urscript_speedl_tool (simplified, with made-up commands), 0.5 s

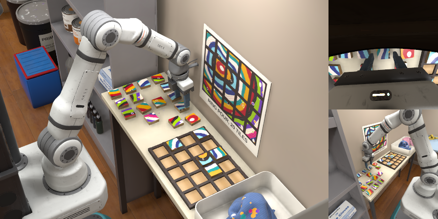R 65 1209 1376, 9 99 6, 52 0 -85, 56. Camera 2057, 0 68 74, 100 0 0

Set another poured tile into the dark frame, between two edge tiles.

speedl(in_tool([-0.004, 0.002, 0.035, -0.01, 0.01, -0.02]), a=5)
rq_move(125)
